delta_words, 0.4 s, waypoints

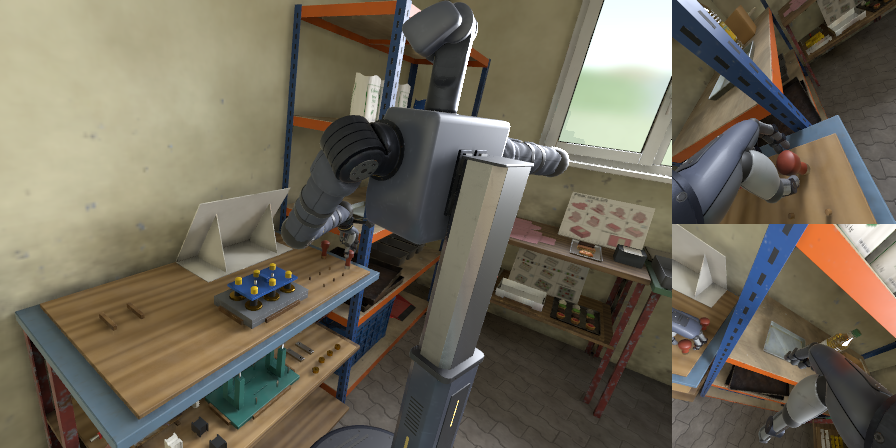R 366 251 1345, 0 100 0, -65 0 76, 96, tips 15 -12 123, 21 106 124, 4 106 125, -13 107 122, -28 104 102. L 119 551 1248, 0 100 0, -37 0 -93, 42, tips 15 -19 124, 23 -77 125, 7 -76 125, -10 -40 66, -21 -39 59. Base. Camera 632, 4 33 94, 99 -12 0

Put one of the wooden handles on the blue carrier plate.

R right 0 L down 3 near 1 tipaway 0 close 11t500495500i500507500m500507500r500500500l500500500 B500500500
